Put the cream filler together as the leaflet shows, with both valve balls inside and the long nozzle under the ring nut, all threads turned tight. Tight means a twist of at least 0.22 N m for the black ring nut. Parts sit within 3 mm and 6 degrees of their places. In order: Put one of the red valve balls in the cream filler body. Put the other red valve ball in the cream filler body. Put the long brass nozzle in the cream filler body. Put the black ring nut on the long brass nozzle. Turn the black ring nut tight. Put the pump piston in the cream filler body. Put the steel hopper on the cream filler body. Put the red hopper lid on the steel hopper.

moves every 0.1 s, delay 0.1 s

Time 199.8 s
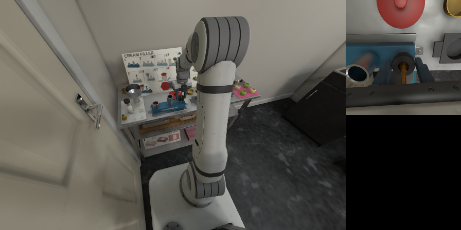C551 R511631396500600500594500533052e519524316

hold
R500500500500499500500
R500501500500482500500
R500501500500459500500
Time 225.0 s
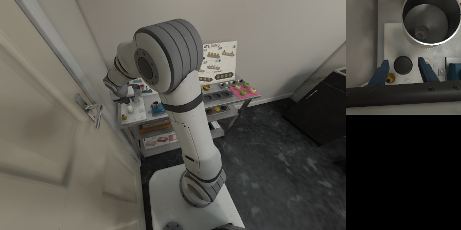C551 R427623381484590541594501534058e494523301

hold
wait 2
R500500500500500500470
hold
hold
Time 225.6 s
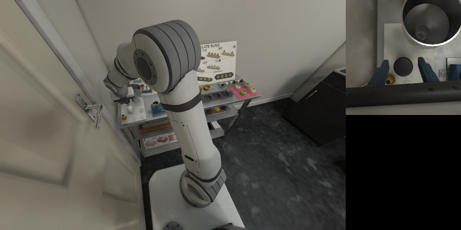C551 R426624382484590542594501534058e493523302

hold
hold
hold
hold
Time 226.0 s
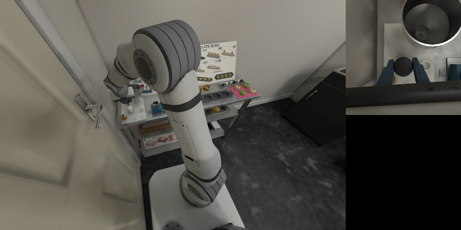C551 R426624382484590542594501534035e493523302

hold
R501492500500501500492
R503479500500503500500
R513469502500506500500
R530469505500509500500
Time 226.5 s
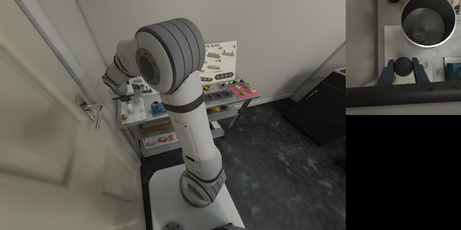C551 R427619382485590542595501532035e495522301

R543472508500510500500
R549476508500509500500
R551479509500509500500
R551480509500510500500
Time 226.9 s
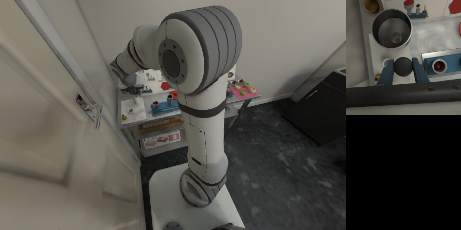C551 R445608385491590544598501519035e505518295

R551480509500510499500
R551480508500510499500
R552480508500510499500
R552481509500510500500
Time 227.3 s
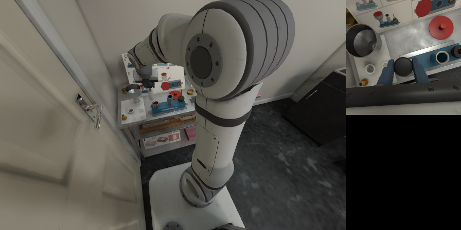C551 R467599388497590544600501504035e514515288

R551484509500510500500
R551489509500511499500
R542498507500511499500
R527508504500511499500
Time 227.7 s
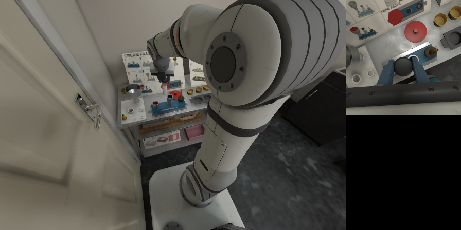C551 R488594392504590544599501489035e520514283

R513511502500508499500
hold
hold
hold
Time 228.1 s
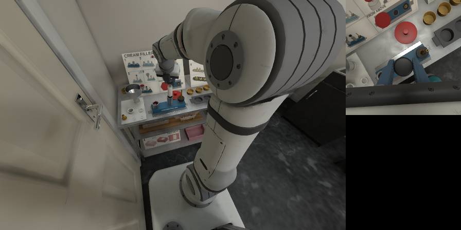C551 R493597392508590543598501480035e520514284

hold
R500501500
R500503500
R499504500501500500500
R499504500
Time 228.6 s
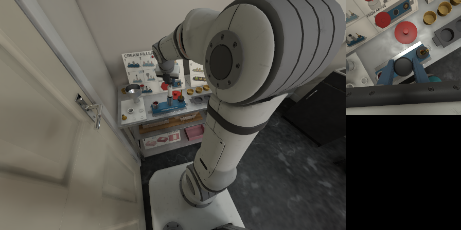C551 R493598392508590544598500481035e520514284

R500504499
R501505499
R500504500
R500504500
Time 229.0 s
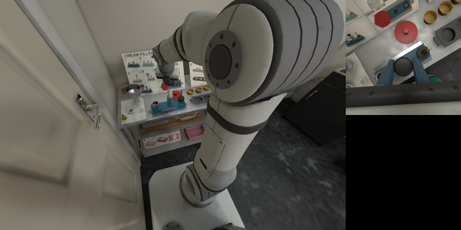C551 R493600392508589544598501481035e520514284

R500503500
hold
hold
R500508500
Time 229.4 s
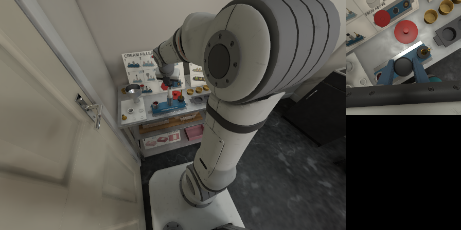C551 R493601392508589544598501481035e520514285

R500516500
R500521500499500500500
R500521500
R500520500
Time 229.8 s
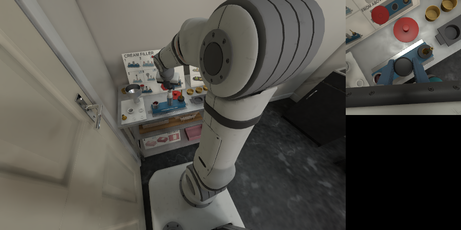C551 R493607392508590544598501481035e519515287

R500517499
R500512500
R500508499
R500506500
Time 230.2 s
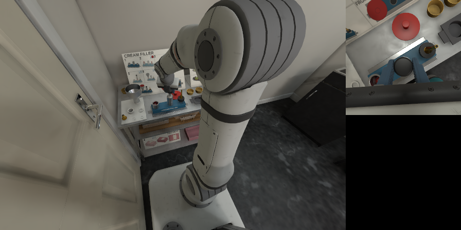C551 R493614392508590543598501481035e517515290

R500504500
R500502500
hold
hold
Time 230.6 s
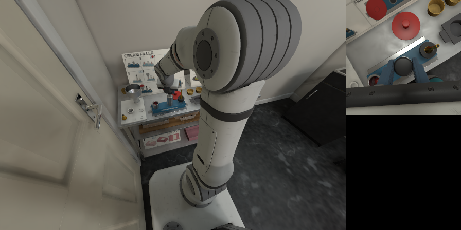C551 R493615392508590544598501481035e517516291

R500500500500500500540
R500500500500500500540
R500499500500500500540
R499496499500500501540
R496485494500497501540
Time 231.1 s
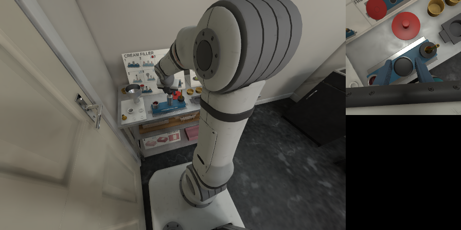C551 R493615392508590544598501481050e517516291

R490474489500494500540
R476469488501491500540
R463472491501489500538
R453483499500489500500
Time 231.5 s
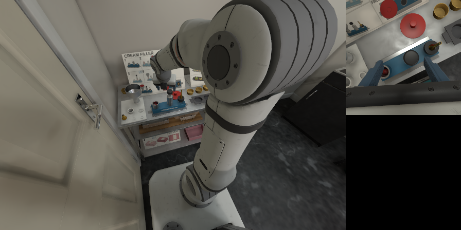C551 R486605388503589545600501490086e519514285

R448494506500490500500
R445504511500491500500
R446508512501492500500
R447509512501493500500
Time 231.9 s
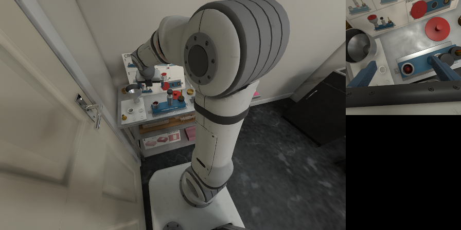C551 R464603391498589545600501504110e514516290

R447510513501493501500
R449511514501493501500
R453512514500493501500
R463513512500493500500
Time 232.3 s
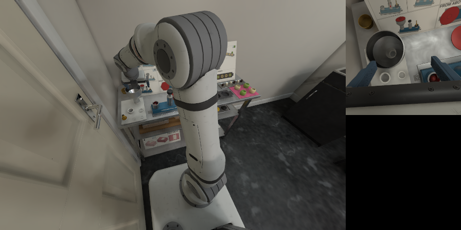C551 R443607397493589546599500514110e502520300

R475513510501493500500
R488508506501495501500
hold
R500499500
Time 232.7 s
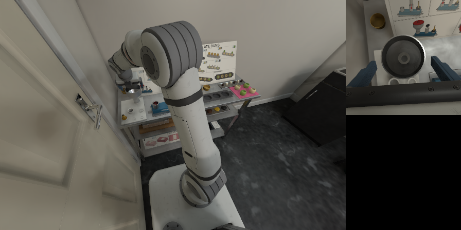C551 R434612400489588545598500522110e495524307

hold
R500501500
R499510505
R498520510
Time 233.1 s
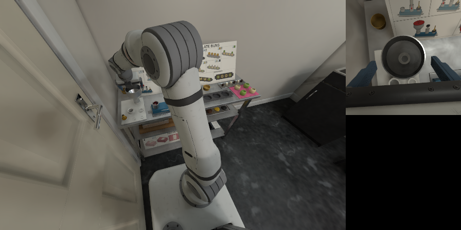C551 R433612400489588546598501522110e495524307

R497524512
R498520510
R499514507
R499509505
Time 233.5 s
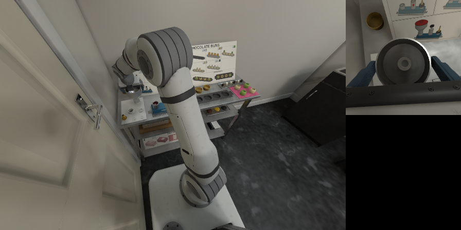C551 R432621405489588545598501522110e492528312

hold
R500501501
hold
hold
R501500499500500500480
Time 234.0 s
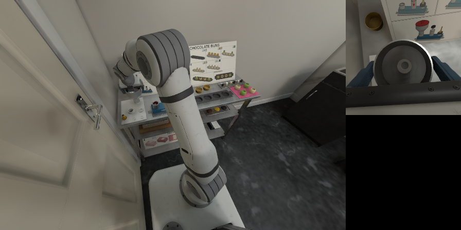C551 R432623406489588546598501522110e491529314

hold
R500499500
hold
hold
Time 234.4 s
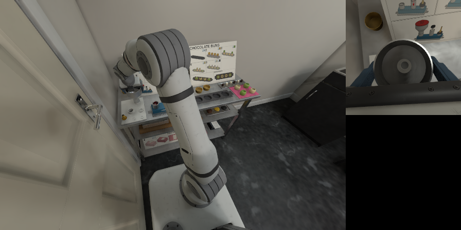C551 R432623406489588546598501522100e491529314

hold
R500498500
R501486499500501500500
R505473497
R518467490501503500500
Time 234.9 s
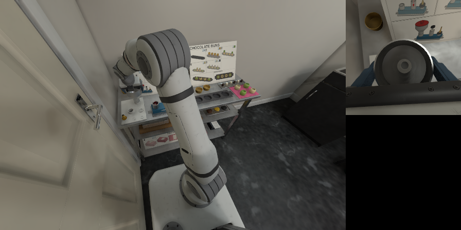C551 R433621405489588545598501521100e492528313

R531469484500504500500
R539474479500504500500
R540477478500503500500
R541480478500503500500
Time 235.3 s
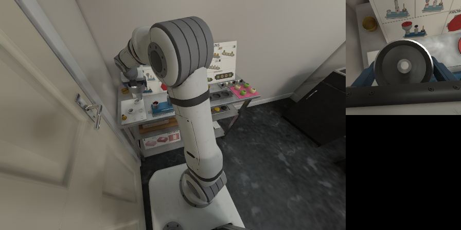C551 R443608400491588546599501517100e501521303

R542482477500503500500
R542486477500504500500
R539492479500504500500
R529502485499504499500
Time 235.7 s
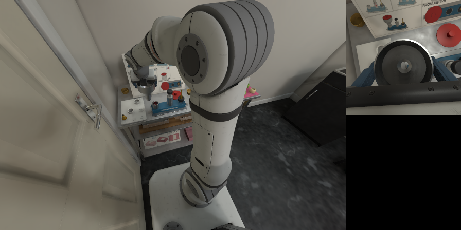C551 R460601390493588547599501513100e513516290

R518510491499504499500
R508509496
hold
hold
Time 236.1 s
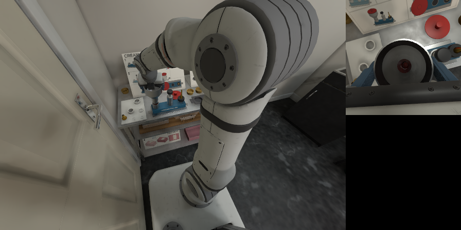C551 R469604386496588547600501508100e517515285

hold
hold
R500500500502500501500
R500501501504500502500
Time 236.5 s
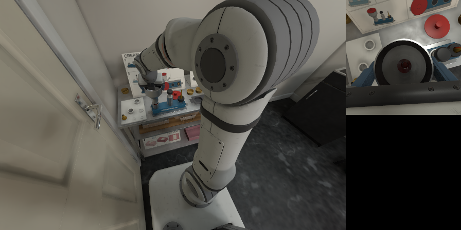C551 R469604386496588547600501508100e517515285

R500502501503500501500
R500504500
R500505500
R501505500
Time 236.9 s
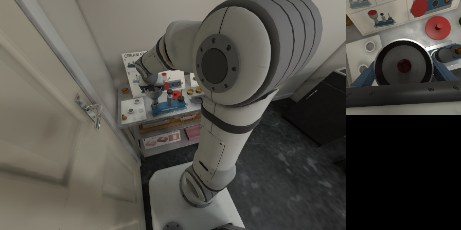C551 R469605386495587550600502508100e517515284

R501504500
R500504500
R500505500
R500505500
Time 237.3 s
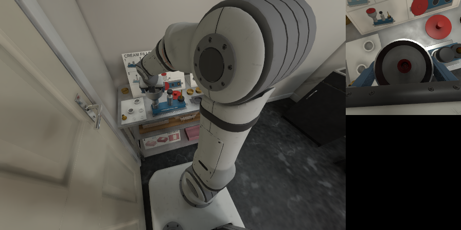C551 R469607386495587549600502508100e516515285

R500505500
R500504500
R500504500
R500504500
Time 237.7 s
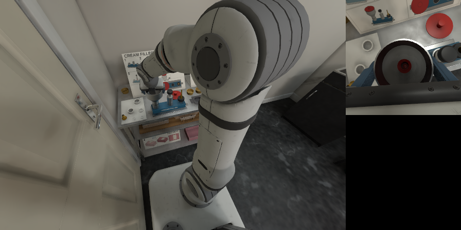C551 R469610386495587549600502508100e516515286

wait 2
R500501500500500500510
R500500500
R500499500
R500496500
R500484500
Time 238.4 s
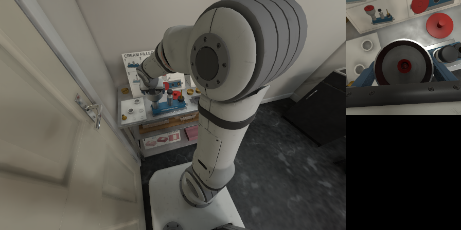C551 R469610386495587549600501508100e516515287

R500470500
R502459501
R504455504
R513462513498502500500
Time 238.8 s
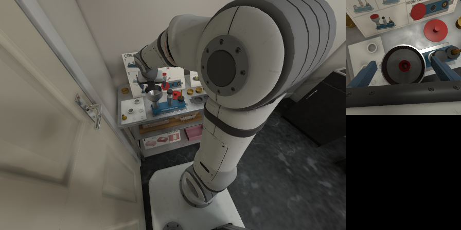C551 R470597386495587550600502508110e518514283

R523477521496504500500
R529502527495505500500
R530522528494505499500
R529533527494505499500
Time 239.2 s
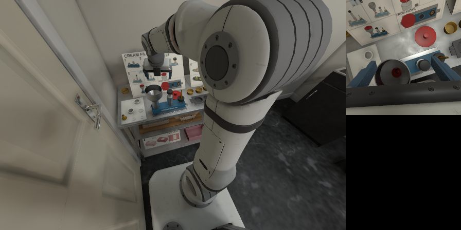C551 R479591395497589545600502502110e518514285

R527536527495505500500
R527536525496504500500
R526537525496504499500
R525538525496504499500
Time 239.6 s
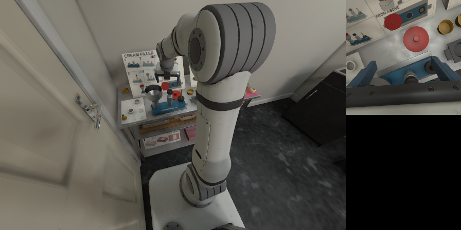C551 R491606406500593538600502496110e516517299

R523539525496504500500
R520540522497503500500
R515539520498503499500
R509533515
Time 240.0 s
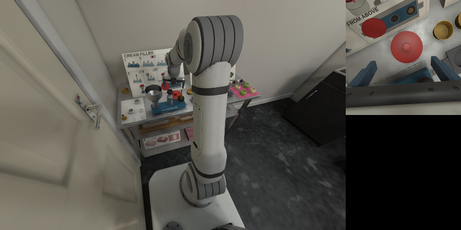C551 R500623416502595532600501491110e515523314

R505525510
R502513505500500500500
hold
hold
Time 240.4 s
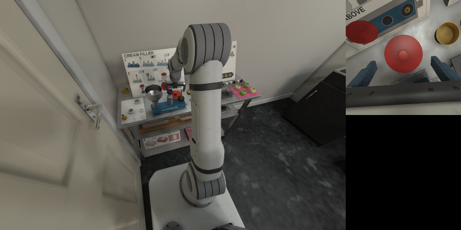C551 R502632420503595531599500489110e515527323

hold
hold
R500507502500500500460
R501515505500500500460
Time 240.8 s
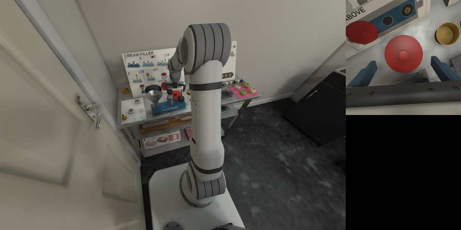C551 R502632420503595531599500489110e515528323

R501520506500500500460
R501519506500500500460
R500515505500500500460
R500513504500500500465
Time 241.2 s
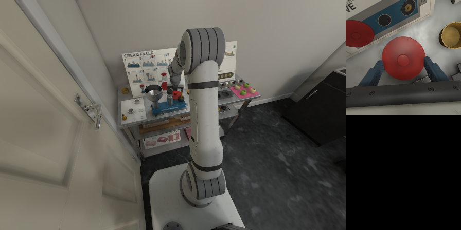C551 R503640422503595531599500489077e514531328

R500509503
R501507502
hold
hold
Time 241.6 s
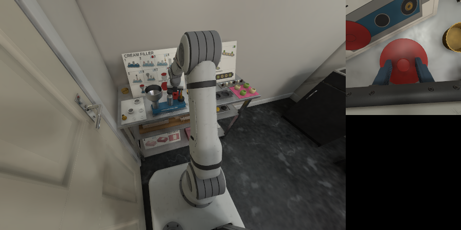C551 R503644423503595531599500489046e514533331

hold
hold
R500500500500500500471
hold
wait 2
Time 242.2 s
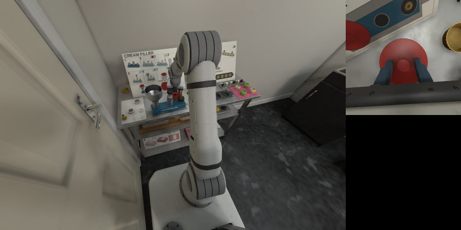C551 R503644423503595531599500489039e514533331

hold
hold
R500497500
R500484500
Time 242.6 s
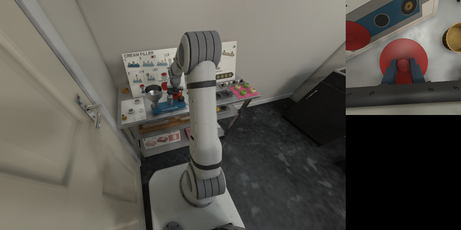C551 R503644423503595531599500489025e514533331

R500468500500499500490
R500455499500498500500
R499450499500497500500
R498447498500497500500
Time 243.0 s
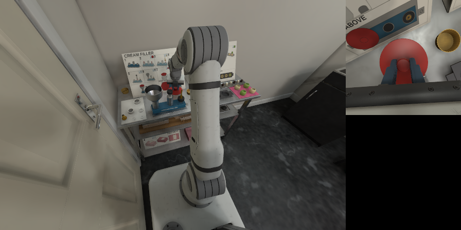C551 R503630423503595531600500491024e515529326

R496447495500497500500
R491450489500497500500
R485454483500497500500
R479460475500497500500
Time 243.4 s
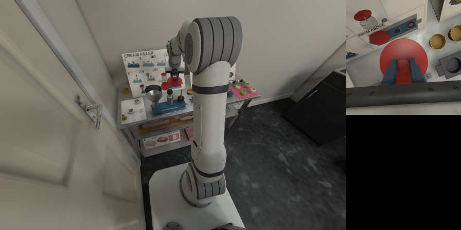C551 R500608420501595532600500496024e516524316

R474467469500497500500
R470476464500497500500
R468483462499497500500
R467487460499497501500
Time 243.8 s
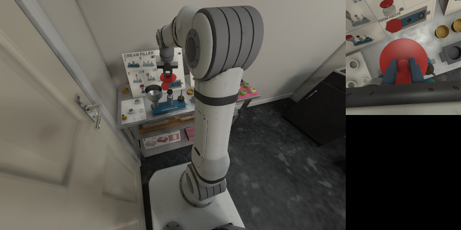C551 R489596407500595532600500500024e515519303

R467489460499497501500
R467493460500497500500
R469499464500497500500
R477508473
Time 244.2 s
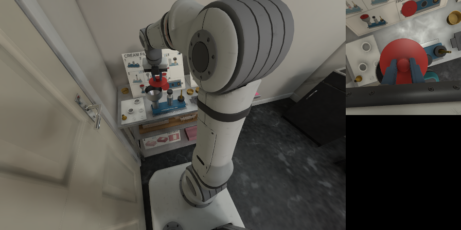C551 R474592391499595532600500504024e516516291

R487514484499498501500
R494511493
R498504498500499500500
hold
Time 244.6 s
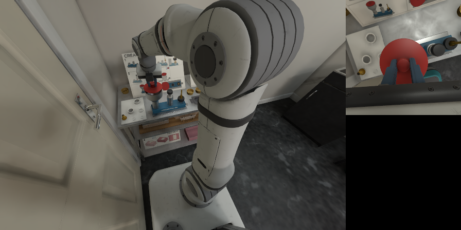C551 R469596384497595531600501507024e516515288

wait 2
R500501501
R500504501
R501505501
R501505500
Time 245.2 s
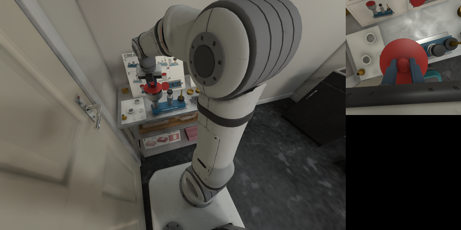C551 R469597385497595531600500507024e515515288

R500505500
R499505500
R500505500
R500504499
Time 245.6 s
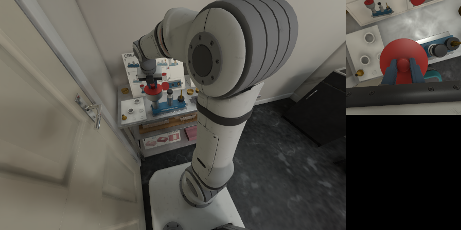C551 R469599385497595532600500507024e515515289

R500503499
R500501500
hold
hold
R500500500500500500532
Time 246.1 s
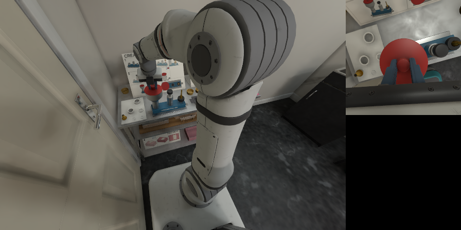C551 R469600385498595531600500507024e515515289

hold
R500499500
R500496500
R500484498
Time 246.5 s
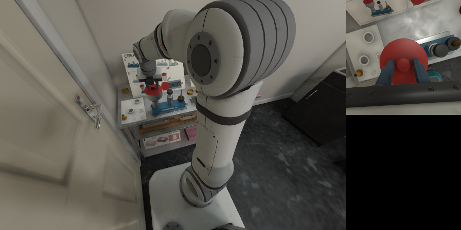C551 R469600385498595531600500507043e515515289

R501472495
R501461490
R501457487
R501462486
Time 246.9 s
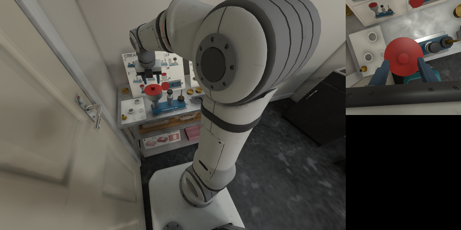C551 R469588382498595532600500507056e517515285

R501472489
R500485494
R500494498
hold
